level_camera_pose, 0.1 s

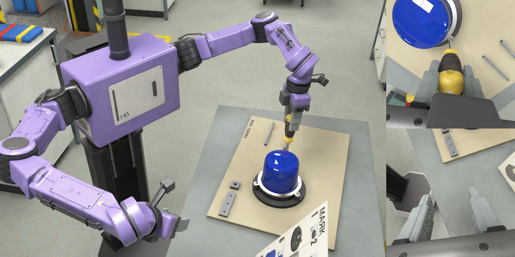R -69 783 660, 36 71 61, 86 0 -50, 50. L 279 788 1034, -3 100 -1, -19 1 98, 32. Base. Camera 1864, -2 61 79, 100 3 0
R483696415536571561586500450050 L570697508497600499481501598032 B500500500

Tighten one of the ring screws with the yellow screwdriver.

L570697508497600501546501589000
